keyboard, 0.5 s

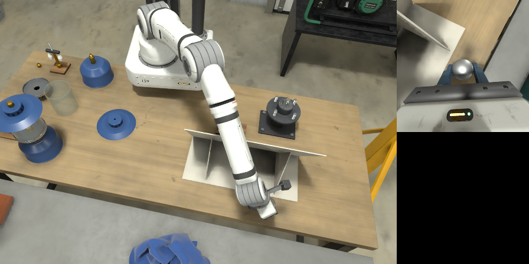R 266 934 344, 44 88 17, 35 0 -94, 47. Base. Camera 989, 3 83 56, 100 -4 0

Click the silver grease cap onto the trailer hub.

> d1 r110 q1 x9
